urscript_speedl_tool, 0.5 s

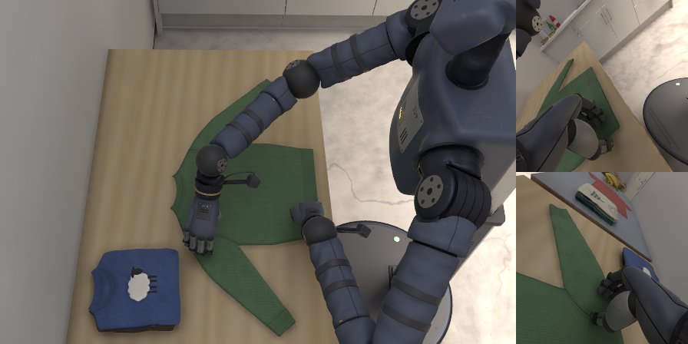R -63 1305 637, 0 100 0, -18 0 -98, 33, tips 15 23 124, 21 71 126, 4 71 125, -12 72 122, -27 73 109. L 188 1304 668, 0 100 0, 3 0 -100, 30, tips 15 -24 124, 21 -69 125, 4 -69 125, -12 -70 122, -28 -72 109. Base. Camera 1327, 4 84 54, 100 -4 0

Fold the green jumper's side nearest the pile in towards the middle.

speedl(in_tool([0.000, 0.000, 0.007, 0.00, 0.00, 0.00]), a=5) # right
rq_move(167) # right
set_thumb([0.000, 0.000, 0.000]) # right
set_index([0.000, 0.000, 0.000]) # right
set_middle([0.000, 0.000, 0.000]) # right
set_ring([0.000, 0.000, 0.000]) # right
set_little([0.000, 0.000, 0.000]) # right
speedl(in_tool([0.001, -0.001, 0.007, 0.00, 0.00, 0.00]), a=5) # left
rq_move(177) # left
set_thumb([0.000, 0.000, 0.000]) # left
set_index([0.000, 0.000, 0.000]) # left
set_middle([0.000, 0.000, 0.000]) # left
set_ring([0.000, 0.000, 0.000]) # left
set_little([0.000, 0.000, 0.000]) # left
set_base([0.000, 0.000, 0.000])
